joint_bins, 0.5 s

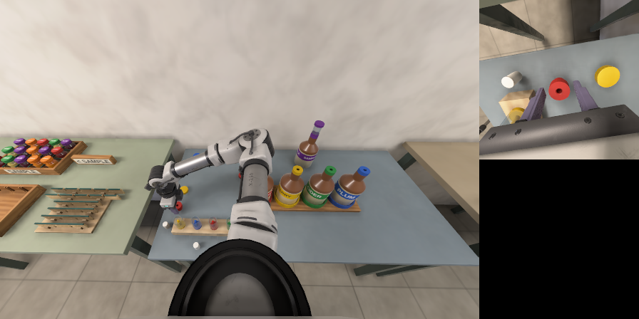R joints 13 89 -113 110 -99 68 5, 584 286 776, 0 1 -100, 100 5 0, 55. Torso joints 673. Base. Head 0 48. Camera 249 0 1463, 67 0 -74, 0 -100 0

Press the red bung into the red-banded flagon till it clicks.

127 128 127 127 128 129 128 61 128 128 128 128 128 128
